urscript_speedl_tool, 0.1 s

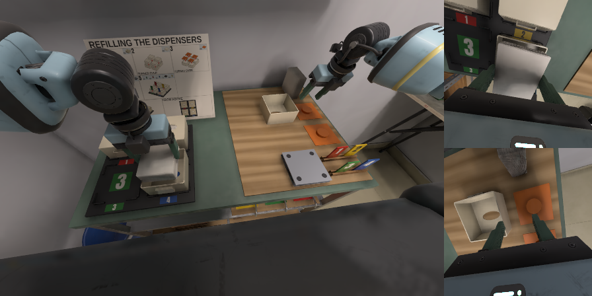R 344 354 496, -11 96 25, 99 8 12, 58. L -170 332 208, 0 100 0, 99 0 13, 87. Base. Head -8 55. Camera 1302, 0 82 57, 100 0 0

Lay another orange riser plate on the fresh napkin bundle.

speedl(in_tool([0.018, 0.100, 0.090, -0.12, -0.15, -0.09]), a=5) # right
rq_move(121) # right
speedl(in_tool([0.000, 0.000, 0.000, 0.00, 0.00, 0.00]), a=5) # left
rq_move(75) # left
set_base([0.000, 0.000, 0.00])
set_head([0.00, 0.00])
